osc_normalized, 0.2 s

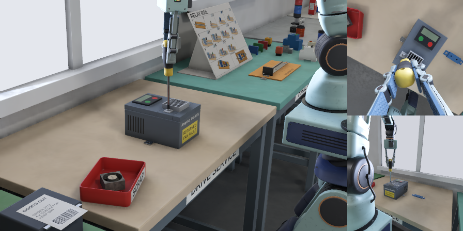R 435 197 269, 3 2 -100, 74 -67 1, 30. Base. Camera -253 1296 593, 48 -80 -36, -85 -53 3

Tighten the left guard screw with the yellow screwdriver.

[0.003, -0.003, 0.019, 0.000, 0.000, 0.000, 0.68, 0.000, 0.000, 0.000]
